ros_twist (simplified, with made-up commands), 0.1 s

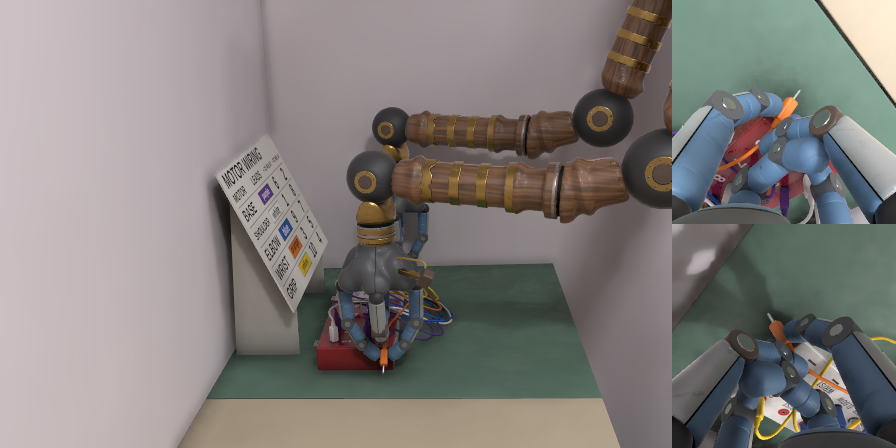R 649 -343 43, 0 0 -100, 0 100 0, 0, tips 0 17 152, 14 0 179, 0 -24 112, -13 0 178. L 647 141 42, 0 0 -100, 0 100 0, 0, tips 0 -18 150, 16 1 179, 0 24 112, -12 0 178. Base. Camera 522 1474 600, 14 -96 -25, -99 -12 -6

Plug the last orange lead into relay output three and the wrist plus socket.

right_twist: {linear: {x: 0.001, y: -0.005, z: 0.009}, angular: {x: 0.00, y: 0.00, z: 0.00}}
right_gripper: {position: 0.000}
right_thumb: {thumb_x: 0.000, thumb_y: 0.000, thumb_z: 0.000}
right_index: {index_x: 0.000, index_y: 0.000, index_z: 0.000}
right_middle: {middle_x: 0.000, middle_y: 0.000, middle_z: 0.000}
right_ring: {ring_x: 0.000, ring_y: 0.000, ring_z: 0.000}
left_twist: {linear: {x: -0.003, y: 0.007, z: 0.010}, angular: {x: 0.00, y: 0.00, z: 0.00}}
left_gripper: {position: 0.000}
left_thumb: {thumb_x: 0.000, thumb_y: 0.000, thumb_z: 0.000}
left_index: {index_x: 0.000, index_y: 0.000, index_z: 0.000}
left_middle: {middle_x: 0.000, middle_y: 0.000, middle_z: 0.000}
left_ring: {ring_x: 0.000, ring_y: 0.000, ring_z: 0.000}
cmd_vel: {linear: {x: 0.000, y: 0.000}, angular: {z: 0.00}}
